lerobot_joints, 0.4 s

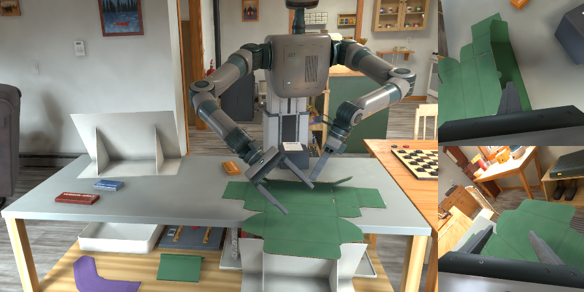R joints 71 42 -88 63 -52 29 -11, 855 -261 898, 57 59 -57, 23 -78 -58, 100. L joints 78 8 -95 71 96 -59 120, 654 -133 869, -5 -44 -90, -88 45 -17, 0. Torso joints 742. Base. Camera 1792 -594 1401, -94 10 -32, 12 99 -4
{"right_j1.pos": 71.0, "right_j2.pos": 42.0, "right_j3.pos": -88.3, "right_j4.pos": 62.8, "right_j5.pos": -52.3, "right_j6.pos": 28.6, "right_j7.pos": -11.4, "right_grip.pos": 78, "left_j1.pos": 78.2, "left_j2.pos": 7.9, "left_j3.pos": -94.7, "left_j4.pos": 71.1, "left_j5.pos": 96.3, "left_j6.pos": -58.5, "left_j7.pos": 119.8, "left_grip.pos": 0, "t1.pos": 741.9, "forward.pos": 0.0, "left.pos": 0.0, "turn_left.pos": 0.0}

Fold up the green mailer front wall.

{"right_j1.pos": 71.2, "right_j2.pos": 42.1, "right_j3.pos": -88.4, "right_j4.pos": 63.0, "right_j5.pos": -52.4, "right_j6.pos": 28.5, "right_j7.pos": -11.2, "right_grip.pos": 78, "left_j1.pos": 81.0, "left_j2.pos": 13.3, "left_j3.pos": -94.9, "left_j4.pos": 84.9, "left_j5.pos": 94.6, "left_j6.pos": -59.2, "left_j7.pos": 130.5, "left_grip.pos": 0, "t1.pos": 741.3, "forward.pos": 0.0, "left.pos": 0.0, "turn_left.pos": 0.0}
